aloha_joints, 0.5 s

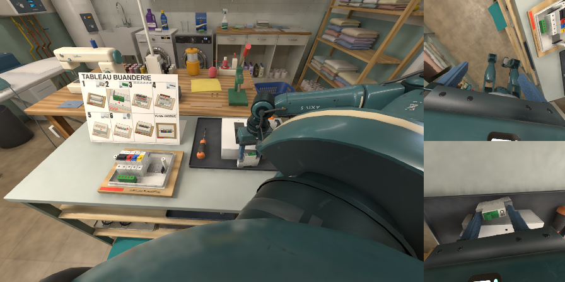R joints 76 107 -94 132 -98 74 -117, 248 -421 65, 0 1 -100, 61 79 1, 57. L joints 119 46 -84 116 -60 104 -105, 341 161 326, 0 0 -100, 0 -100 0, 110. Torso joints 365. Base. Head -45 44. Camera 87 -58 497, 51 -51 -70, -71 -71 0
[2.070, 0.794, -1.467, 2.027, -1.041, 1.812, -1.824, 1.00, 1.325, 1.873, -1.636, 2.305, -1.714, 1.290, -2.040, 0.52, 0.365, 0.000, 0.000, 0.000, -0.787, 0.772]

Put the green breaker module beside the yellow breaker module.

[2.070, 0.795, -1.467, 2.028, -1.041, 1.812, -1.824, 1.00, 1.324, 1.875, -1.629, 2.306, -1.709, 1.296, -2.041, 0.31, 0.365, 0.000, 0.000, 0.000, -0.786, 0.772]
